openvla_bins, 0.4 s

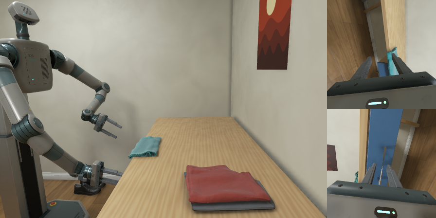R -218 374 1109, 98 19 -8, -17 96 21, 40. L -333 167 1517, 88 48 -1, 46 -86 -22, 76. Base. Camera 1276, -4 -98 -18

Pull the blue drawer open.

130 128 128 128 128 128 80 128 128 128 128 128 128 152 128 128 128
